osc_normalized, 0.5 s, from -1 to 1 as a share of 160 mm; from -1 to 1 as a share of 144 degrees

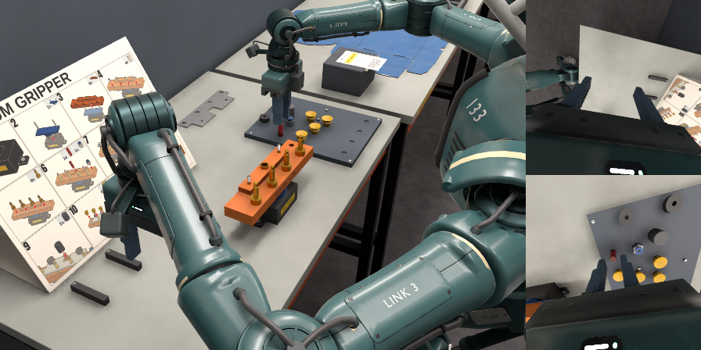R 542 -226 52, 0 0 -100, 0 -100 0, 26. L 435 362 171, 1 1 -100, 100 -2 1, 76. Base. Camera 75 758 699, 37 -71 -60, -89 -46 0

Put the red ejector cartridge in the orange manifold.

[0.005, 0.007, -0.132, 0.000, 0.000, 0.000, 0.53, 0.000, 0.000, 0.000, 0.000, 0.000, 0.000, -0.38, 0.000, 0.000, 0.000]
